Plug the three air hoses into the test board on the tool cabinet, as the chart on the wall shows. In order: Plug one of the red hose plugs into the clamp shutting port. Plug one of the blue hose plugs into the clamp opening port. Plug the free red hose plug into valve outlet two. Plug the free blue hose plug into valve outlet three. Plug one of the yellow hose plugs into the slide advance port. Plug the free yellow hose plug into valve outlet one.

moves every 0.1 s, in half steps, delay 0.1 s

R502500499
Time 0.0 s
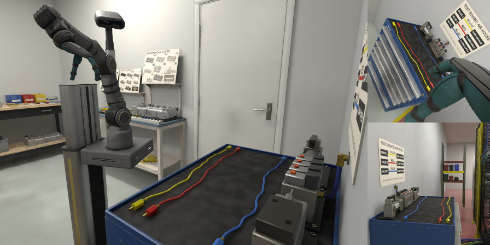C513 R415501428500600500597500476081t513490603i518589604m503590605e407487500

B502503497
B507510490
B515520480
B523530469
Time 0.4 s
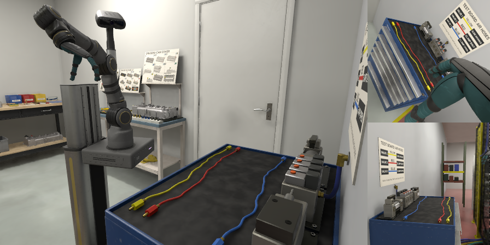C513 R415501430501600500596499474081t513490603i518589604m503590605e410487503

B530538460
B535545453
B540550447
B543553444
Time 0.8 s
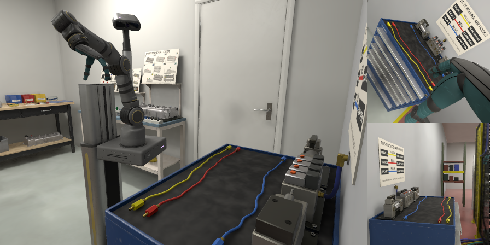C513 R422501443500600500592499461081t513490603i518589604m503590605e426487515

B543554443
B542552444
B540549447
B536545453
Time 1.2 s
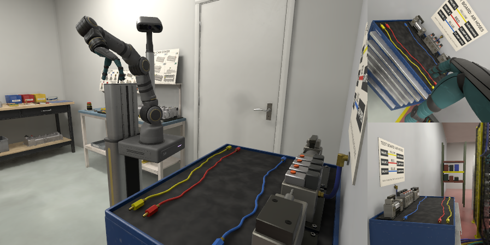C513 R432501456500600500585500447081t513490603i518589604m503590605e447487527

B530538460
B523530469
B515520479
B507510489
